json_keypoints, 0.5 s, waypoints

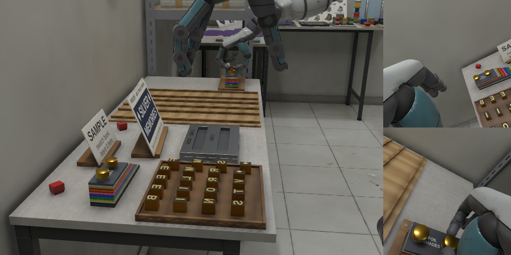R 635 -529 65, 1 1 -100, 98 -17 1, 8, tips 24 37 133, 26 77 135, 9 54 82. L 580 468 292, 0 0 -100, -98 -20 0, 119, tips 22 14 152, 30 -130 154, 6 -130 154. Base. Camera 545 1114 415, 14 -93 -34, -99 -15 0
{"right": {"points": [633.7, -530.8, 184.8, 621.2, -526.8, 64.7, 648.7, -531.7, 65.0], "thumb": [23.5, 37.0, 133.0], "index": [26.4, 76.9, 134.9], "middle": [8.9, 53.8, 82.1]}, "left": {"points": [580.2, 468.5, 411.6, 511.7, 454.4, 291.8, 648.0, 481.9, 291.4], "thumb": [21.6, 13.5, 151.9], "index": [29.9, -129.7, 153.6], "middle": [5.8, -130.2, 154.5]}, "base": [0.0, 0.0, 0.000]}

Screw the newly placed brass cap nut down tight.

{"right": {"points": [631.7, -529.8, 184.3, 626.0, -521.3, 64.4, 639.9, -535.7, 64.4], "thumb": [24.0, 39.7, 132.0], "index": [26.9, 73.8, 134.0], "middle": [8.9, 54.8, 79.8]}, "left": {"points": [580.1, 468.7, 411.3, 511.8, 454.4, 291.5, 648.0, 482.0, 291.2]}, "base": [0.1, -0.1, 0.000]}
